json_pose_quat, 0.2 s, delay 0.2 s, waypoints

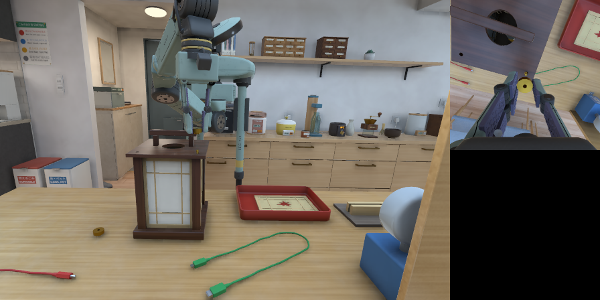R 815 64 1090, 0 0 -100, -40 92 0, 24. Base. Camera 1322 183 1159, -97 -10 -24, -11 99 3
{"arm": {"position": [0.815, 0.064, 1.090], "rotation": [0.001, -0.206, 0.979, -0.001], "gripper": 0.024}, "base": [0.000, 0.000, 0.000]}

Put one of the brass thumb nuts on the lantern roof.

{"arm": {"position": [0.814, 0.066, 1.087], "rotation": [0.002, -0.207, 0.978, 0.000], "gripper": 0.000}}
